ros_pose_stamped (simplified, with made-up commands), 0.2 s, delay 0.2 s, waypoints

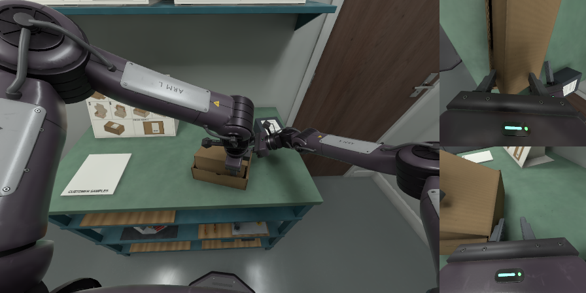R 638 -42 47, 10 86 -50, 99 -12 0, 33. L 504 -17 116, 33 -6 -94, 93 -14 34, 70. Base. Head 6 46. Camera 137 7 577, 69 7 -72, 10 -100 0
right_pose: {position: {x: 0.6376, y: -0.0418, z: 0.0472}, orientation: {x: -0.650, y: -0.574, z: -0.373, w: 0.331}}
right_gripper: {position: 0.0326}
left_pose: {position: {x: 0.5037, y: -0.0165, z: 0.1155}, orientation: {x: 0.749, y: 0.641, z: 0.108, w: 0.132}}
left_gripper: {position: 0.0705}
base: {forward: 0.0000, left: 0.0000, turn_left: 0.000}
head: {pan: 0.099, tilt: 0.801}

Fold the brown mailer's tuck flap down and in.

right_pose: {position: {x: 0.6480, y: -0.0458, z: 0.0472}, orientation: {x: -0.647, y: -0.577, z: -0.370, w: 0.334}}
right_gripper: {position: 0.0328}
left_pose: {position: {x: 0.4734, y: -0.0145, z: 0.1305}, orientation: {x: 0.755, y: 0.646, z: 0.072, w: 0.087}}
left_gripper: {position: 0.0702}
base: {forward: -0.0002, left: -0.0008, turn_left: 0.000}
